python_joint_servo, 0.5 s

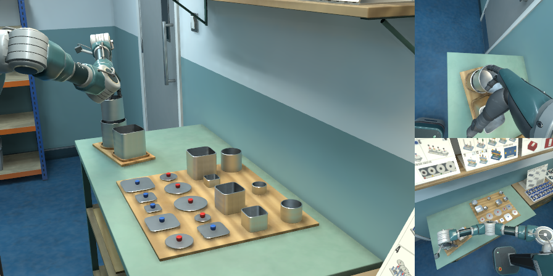R joints 59 21 -30 61 34 -95 29, 678 -197 1048, -36 15 -92, 90 -22 -38, 96, tips 16 -28 116, 31 132 109, 4 74 128, -19 132 110, -28 36 54. Torso joints 825. Base. Camera -1220 -682 1510, 95 4 -32, 3 -100 -2
arm.servo_j([1.036, 0.365, -0.524, 1.059, 0.590, -1.664, 0.504])
arm.gripper.move(0.096)
arm.move_thumb(0.016, -0.028, 0.116)
arm.move_index(0.031, 0.132, 0.109)
arm.move_middle(0.004, 0.074, 0.128)
arm.move_ring(-0.019, 0.132, 0.110)
arm.move_little(-0.028, 0.036, 0.054)
torso.move(0.825)
base.move(0.000, 0.000, 0.000)

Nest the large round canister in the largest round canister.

arm.servo_j([0.965, 0.369, -0.515, 1.053, 0.585, -1.576, 0.496])
arm.move_index(0.032, 0.134, 0.106)
arm.move_middle(0.004, 0.067, 0.127)
arm.move_ring(-0.021, 0.135, 0.107)
arm.move_little(-0.028, 0.035, 0.055)
